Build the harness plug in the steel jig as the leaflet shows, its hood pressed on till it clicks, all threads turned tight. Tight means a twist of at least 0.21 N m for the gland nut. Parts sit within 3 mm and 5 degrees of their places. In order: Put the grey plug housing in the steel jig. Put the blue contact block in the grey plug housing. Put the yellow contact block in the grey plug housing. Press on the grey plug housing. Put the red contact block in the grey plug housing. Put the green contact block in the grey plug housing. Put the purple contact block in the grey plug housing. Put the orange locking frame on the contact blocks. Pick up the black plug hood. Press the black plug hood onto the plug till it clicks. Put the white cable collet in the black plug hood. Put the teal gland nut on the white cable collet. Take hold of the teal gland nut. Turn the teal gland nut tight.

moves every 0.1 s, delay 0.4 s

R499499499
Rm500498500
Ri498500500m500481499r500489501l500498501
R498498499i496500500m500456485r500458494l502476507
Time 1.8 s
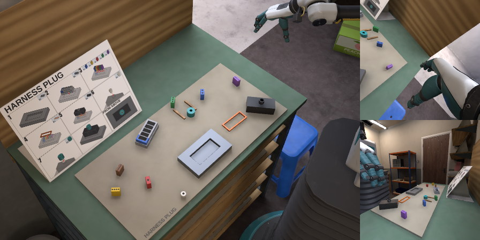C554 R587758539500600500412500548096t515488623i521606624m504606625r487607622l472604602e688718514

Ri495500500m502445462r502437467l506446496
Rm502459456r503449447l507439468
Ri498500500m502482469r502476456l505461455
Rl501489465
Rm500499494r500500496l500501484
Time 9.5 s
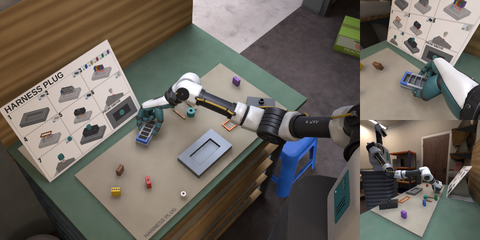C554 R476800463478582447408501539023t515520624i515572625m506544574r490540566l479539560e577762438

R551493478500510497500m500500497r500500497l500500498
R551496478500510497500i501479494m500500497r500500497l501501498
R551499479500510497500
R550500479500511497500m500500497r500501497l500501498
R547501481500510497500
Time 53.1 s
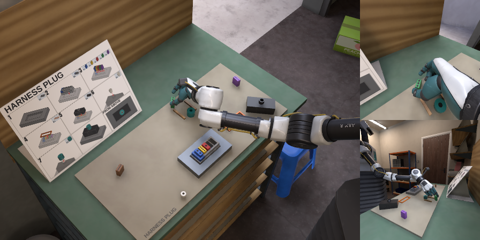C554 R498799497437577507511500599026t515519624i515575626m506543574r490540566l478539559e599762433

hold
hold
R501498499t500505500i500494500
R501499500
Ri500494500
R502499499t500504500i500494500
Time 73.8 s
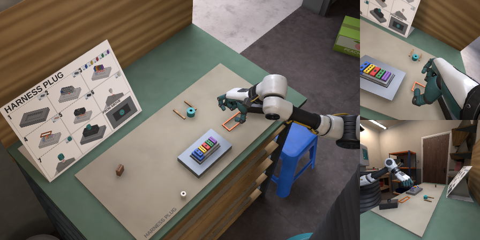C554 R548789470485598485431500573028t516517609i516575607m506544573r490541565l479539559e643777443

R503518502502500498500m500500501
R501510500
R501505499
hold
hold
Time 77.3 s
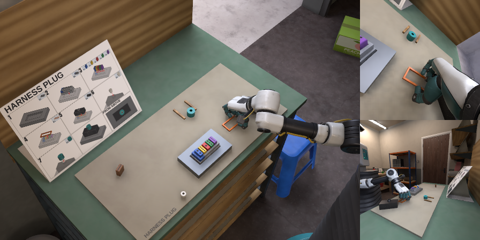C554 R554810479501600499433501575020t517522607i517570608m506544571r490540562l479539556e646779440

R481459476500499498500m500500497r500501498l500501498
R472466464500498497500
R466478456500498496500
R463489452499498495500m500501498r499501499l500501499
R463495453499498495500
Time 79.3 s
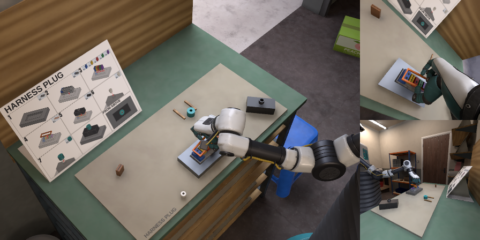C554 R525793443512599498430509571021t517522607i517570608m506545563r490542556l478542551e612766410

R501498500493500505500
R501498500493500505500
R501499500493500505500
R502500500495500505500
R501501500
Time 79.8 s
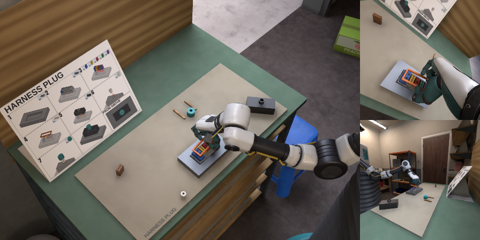C554 R525794443503599488429510570021t517522607i517570608m506545563r490542556l478542551e615768412

R501503499
R501503498
R501503498
hold
R502499499
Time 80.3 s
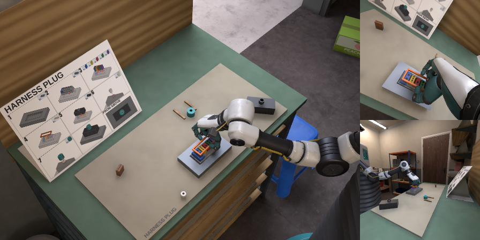C554 R525794443497598480428511569021t517522607i517570608m506545563r490542556l478542551e618771416

R503498500
R503499500
R502499499501500501500
R502500498502500503500
R502501498503500504500
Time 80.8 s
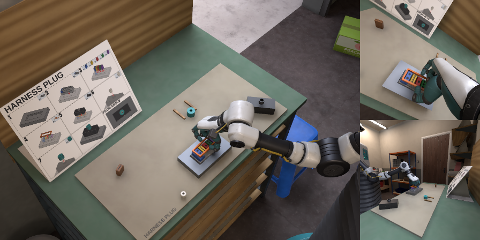C554 R526796443497598480428511569021t517522607i517570608m506545563r490542556l478542551e618771416

R502503499502500505500
R501503499500500507500
R501504499499500506500
R500504500499500504500
R500503499499500502500
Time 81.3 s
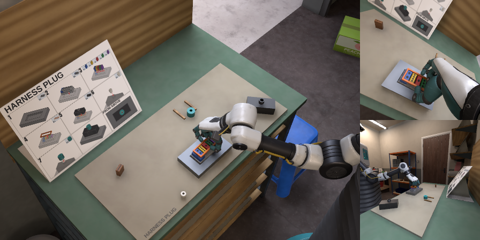C554 R526797443493598483428507569021t517522607i517570608m506545563r490542556l478542551e621772415

hold
R501499499
hold
hold
R501499499t500503499i501496499
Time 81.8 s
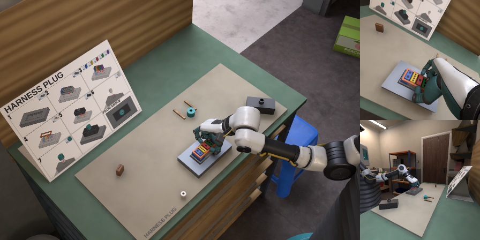C554 R526799443486597481428503569021t517522607i517570608m506545563r490542556l478542551e625775415

R501500499t499500500i500499500
R501499499t500498500i500502500
Rt499495500i499505500
R501498499t498493501i499508500m500499503r500499502l500499501
R500495499t499496500m500500506r500497503l501498505
R501486499i500503500m500500506r500498506l500499503
R503478501500501501500t501501499m500500506r500499504l501498506
R513478510499506502500m500499505r500500503
R524483521497511503500m500499504r500500502
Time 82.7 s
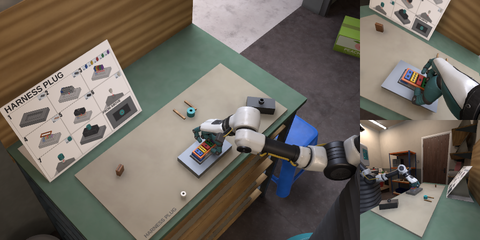C554 R526800443486597481428503569029t516516608i516576608m506544565r490542557l478542551e625775415

R533491528496515504500r500500502l500500502
R536495531497516505500m500500501r500500502
R537499531497517505500r500500502
R536499531497517505500r500500502
R536499531498517505500m500500501
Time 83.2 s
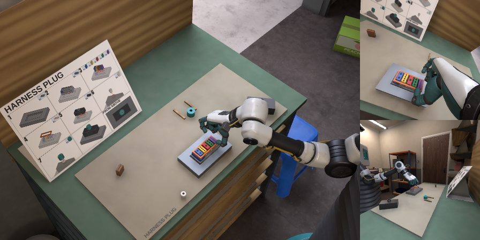C554 R532792449481596481435502576029t517516607i516578608m506543573r490540563l479539558e627776418

R535498530498517506500
R535499530498517506500
R536499531499517506500
R536499531499517505500
R535499530499517506500
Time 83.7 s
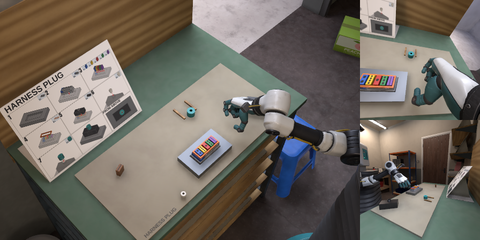C554 R547791463468593483457502590029t517516607i516578608m506543574r490540566l478539559e644781431

R535499530500517506500
R534499529500516506500
R530499526500515505500
R526501522500513504500
R518502515501510503500
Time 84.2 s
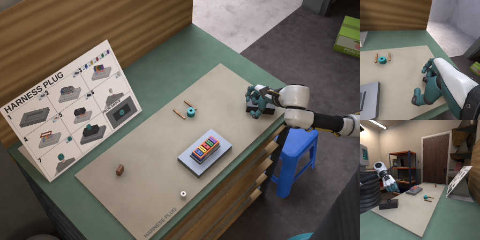C554 R565791479455589492485501599029t517516607i516578608m506543575r490540566l479539559e665778448

R512503510501506502500
R506503505501503501500
R503502503500502500500
hold
R500500499
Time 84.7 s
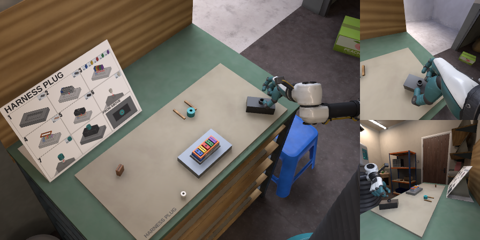C554 R579792492446584505509500600029t517516607i516578608m506543575r490540566l479539559e681767464

hold
hold
hold
hold
hold
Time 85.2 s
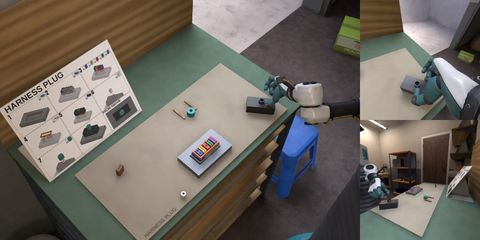C554 R581793494446584506512500599029t517516607i516578608m506543575r490540566l479539559e683766465

R498499499
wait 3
Rt500500501i500501502
Rt501496508i499506510
Rt502487515i498517516
Rt498477515i499522513
Rt498477508
Rt498486502i501508501
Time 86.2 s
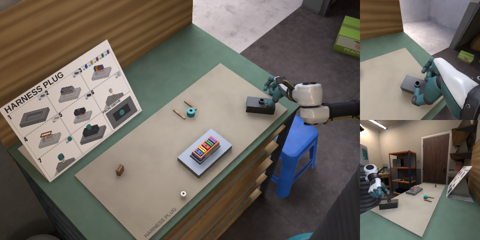C554 R580793494446584506512500599030t517516608i516578609m506543575r490540566l479539559e683766465

Rt499494499i500505499
Ri500503499
hold
R499500499t500512501i500488502
R499503499t500511501i500483502
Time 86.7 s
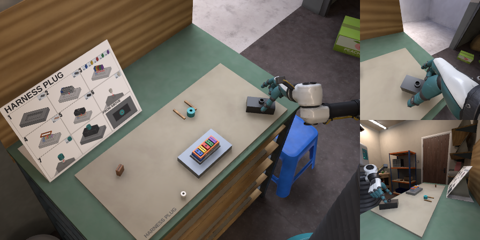C554 R580793494446584506512500599070t515489623i515604624m506543575r490540566l479539559e683766465

R499506498t500514500i500484501
R499508498t500510500i500491500
R499510499t500505500i500497500m500500499
R499510499501500501500t500503500m500501500
R499508499t500506500i500496500m500500499
R500507499t500510500i501491500m500500497r500500498l500500498
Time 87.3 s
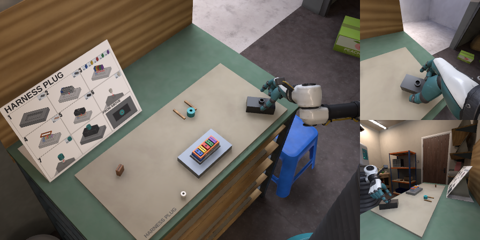C554 R580795494446584506511500599048t515502624i515588626m506543575r490540566l479539559e683767464

R500504499t499500500i500501500m500500501r500501500l501500500
Rt500497500i500503500m500500501r500500501l500500501
hold
hold
hold
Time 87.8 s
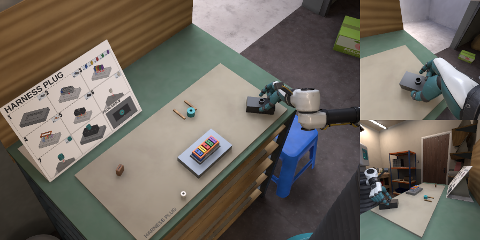C554 R580800494445583507511500599035t515513624i515580626m506544572r490540565l478539558e683770460

R499498499500500499500t500505500i500496500
R499497499
R499499499t500505500i500496500
R500501499t500504500i500496500
R500502499t500503500i500495500
Rt500503500i500495500
Rt500504500i500494500
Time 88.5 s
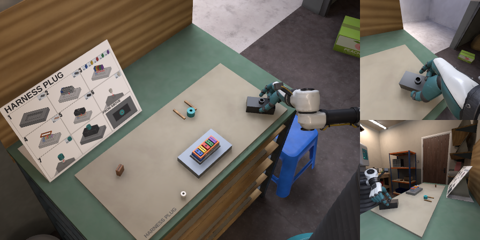C554 R580800494446584507511500599037t515511624i515582626m506544574r490540566l478539560e683770459

R499497499t500504500i500494500
R499488498t500501500i500498500
R497477497500499500500t501512498i502487497m500500499r500501498l501500498
R491467492500496500500t502524495i503476494m500500497r500500497
R484462485500492500500t503532491i504470490r500500497l501500497
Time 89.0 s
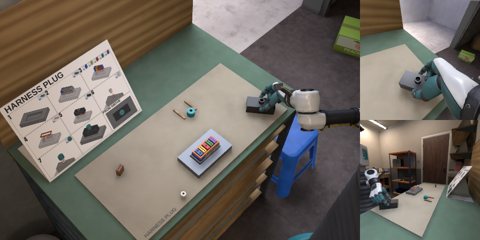C554 R580801494446584507511500599029t515516625i515576626m506544574r490540566l478539560e683770459

R476466477500488500500m500500497r500500497
R469474471500486500500t503533491i504469490m500500497r500500497l501500497
R465484468500484500500t503532491m500500497r500500497
R464490467500483500500i502468489m500500497r500500497l500500498
R464494467500483500500m500500497r500500497l500500498
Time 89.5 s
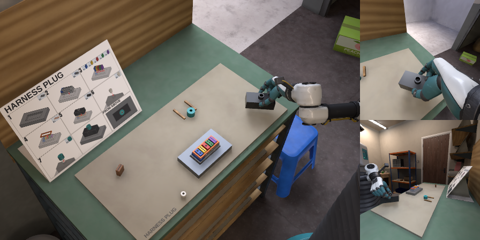C554 R577790491446584504506500600026t515518624i516573625m506544572r490540564l479539558e680768463

R464497467500483500500
R464498466500482500500i505469490m500500497r500501498l500501498
R465499467500482500500
R465498467500483501500
R464498466500483501500m500501498r499501499l500501499
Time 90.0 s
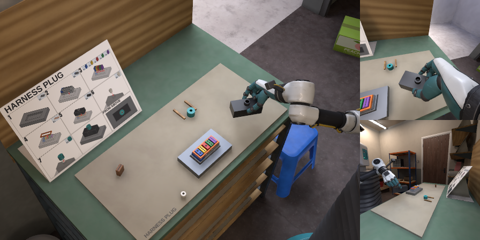C554 R561782476447584489480500598026t515518624i514573625m506544567r490540560l479539554e664778449

R464499466500483500500
R466500468500484500500
R469501471500485500500r500501499l500501499
R474501475500487501500
R481502481500490501500
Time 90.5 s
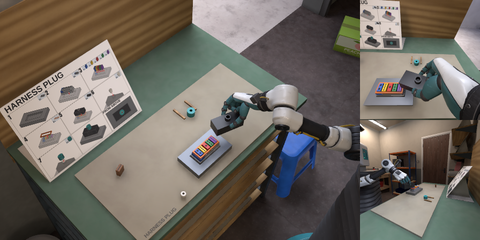C554 R543782459453584474451500587026t515518624i514573625m506544564r490541557l479541552e646781433

R488503487500494500500
R494503492500497500500
R497500496
R500499498
hold
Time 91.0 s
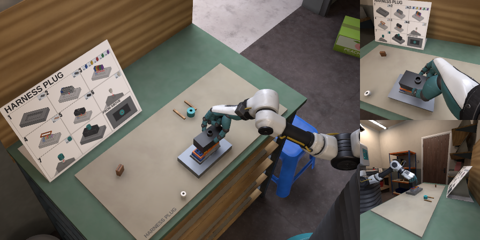C554 R528784446460584463432500573026t515518624i514573625m506545563r490542556l478542551e634779425

hold
hold
Rt501532491r500501499
hold
R502498499
R502498499500499500500
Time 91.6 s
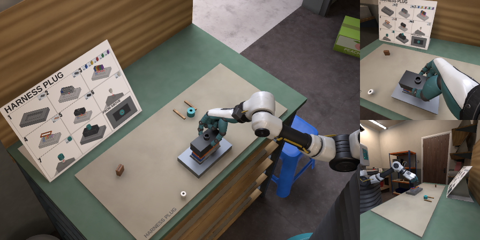C554 R526785444461584462430500571026t515518624i514573625m506545563r490542556l478542551e633778424

hold
hold
hold
R501499499498500501500
R500500499497500502500
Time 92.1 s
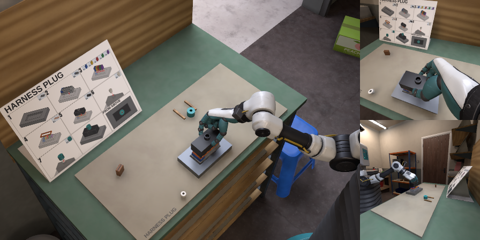C554 R526785444462584462430500571026t514518624i514573625m506545563r490543556l478542551e633778424

R501502499
R501503499
R501504499
R501504498
R501504498
R501503499
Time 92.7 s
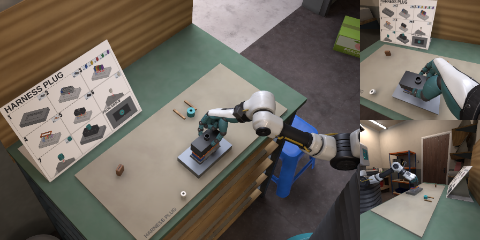C554 R526785444460582459429501571026t514518624i514573625m506545563r490543556l478542551e634778425

R501503499
R501504499
R501504499
R500504499
R500504499
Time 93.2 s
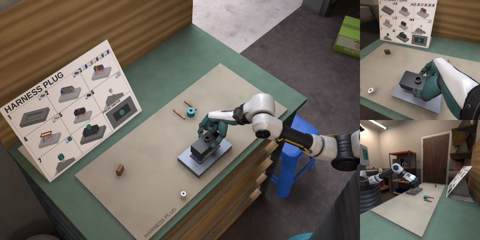C554 R526788443460582459429501571026t514518624i514573625m506545563r490543556l478542551e635779425

R501504499
R501503499
R501503499
hold
hold
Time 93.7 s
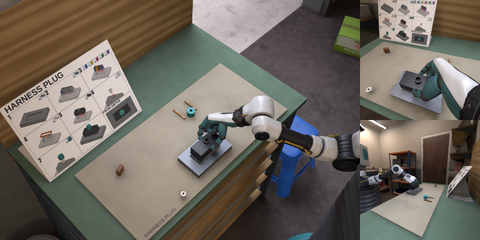C554 R526791443461582459429501571026t514518624i514573625m506545563r490543556l478542551e636779425

hold
R501500499
R501502499
R501504499
R501506499
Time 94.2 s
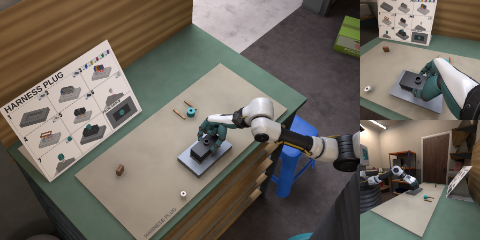C554 R526793443460582459429501571026t514518624i514573625m506545563r490543556l478542551e636780425

R501508499
R501510499
R501512499
R501514499
R501516499
R499500500500500500500t502532491
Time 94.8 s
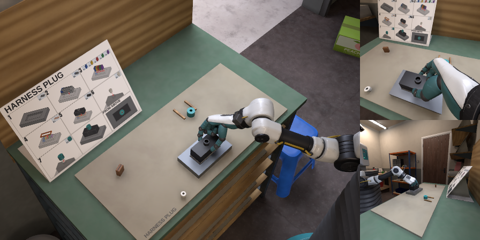C554 R526793444460582459429500571026t515518624i514573625m506545563r490543556l478542551e637780425

R500499499500500499500
hold
hold
hold
hold
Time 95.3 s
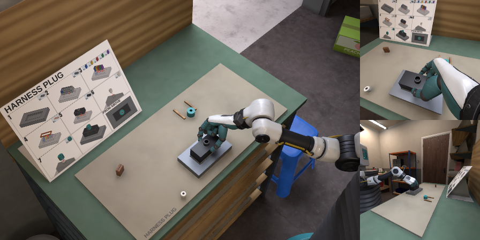C554 R526794444459582459429499570026t516518624i514573625m506545563r490543555l478542551e637780425

R501501498500500499500t502531491i505470490
R501502498500500498500t501515497i503485497
Rt500499500i500501500
Rt500498500i500502500
R501501498t500496500i499504500
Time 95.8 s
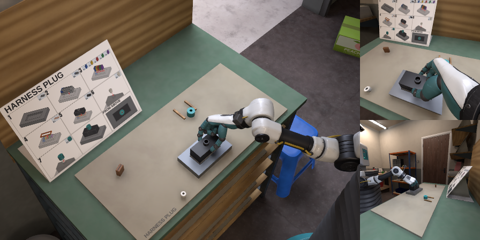C554 R526793444459582459429499570026t516518624i514573625m506545563r490543555l478542551e637780425

R501499498t500490500i500510500m500499503r500498502l500499502
R501495499t499492500i500511500m500499507r500499503l500499503
R500487498t499496500i501506500m500499509r500498507l501498506
R498479495500499500500l500499504
R492478482499493501500m500500504
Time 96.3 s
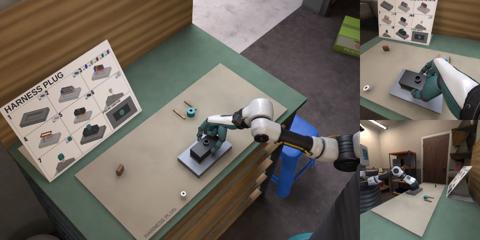C554 R526794444461582459429501570032t516514624i514577625m506545563r490543556l478542551e637780425

R485483469499488501500t500501500i500499500m500500502r500500502l500500502
R480491460498484501500m500500502r500500502
R479495456498483501500r500500502
R479498456498482501500r500500502l501500501
R479499456498482501500r500500502
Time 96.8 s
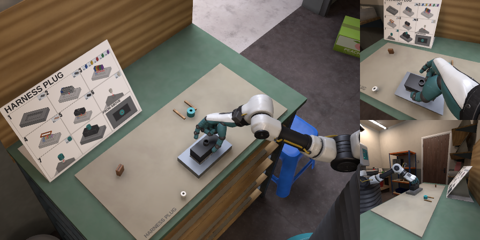C554 R524788439463582456425501566041t515508624i515585625m506543573r490540563l478540556e634779424

R479503458498483501500l500500501
R480508459498484501500l500499501
R484516465498487501500
R488520472499490501500
R493521483499494501500
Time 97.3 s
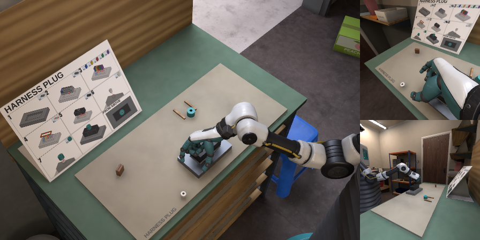C554 R515787420475580446410502544040t515509624i515585625m506543574r490540565l479540558e623774416

R497515492500497501500
R500510497500499500500
R501505498
R501502499
R501500499
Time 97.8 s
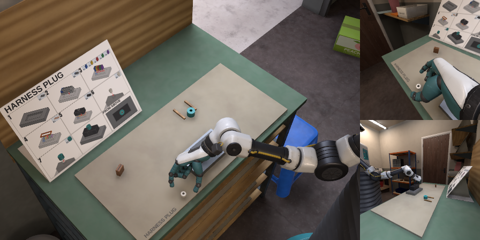C554 R507796404487578439403501523040t515509624i515585625m506543574r490540566l479539559e615768411

hold
hold
hold
R501501499t500511500i500488500
R501504499500500501500
R501507500t500510500i500488500
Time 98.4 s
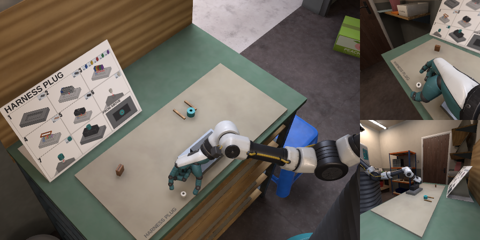C554 R507798404487578439403502523040t515509624i515585625m506543574r490540566l479539559e615768411

R501508500500500501500t500504500
R501508500t500502500
R500508499500500501500t500503500
R500506499i500496499
R501504499t500509498i501490498m500500498r500500498l500500499
R501501499t500504499i500496499m500501500r500500499l501500500
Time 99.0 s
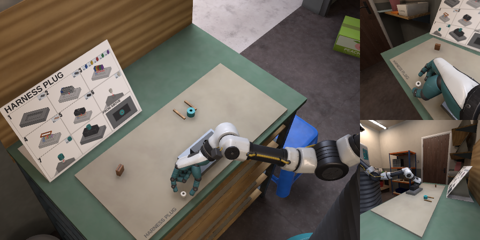C554 R507801404486578439403501523022t515520625i515571625m506543574r490540566l479539559e616769412

Rt500499500i500503501m500500501r499500500
Rt500497501r500500501l500500501
hold
hold
R501497499t500506500i500495500
